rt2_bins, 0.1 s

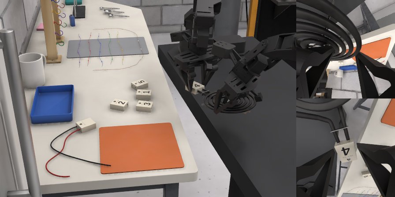R 205 -58 78, 4 -6 -100, 93 37 1, 49. L 193 93 92, 42 -31 -85, 74 66 12, 42. Camera 586 959 639, -20 -85 -49, -97 23 0

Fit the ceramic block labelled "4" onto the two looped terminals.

0 128 128 128 129 128 128 68 128 128 128 128 128 128 133
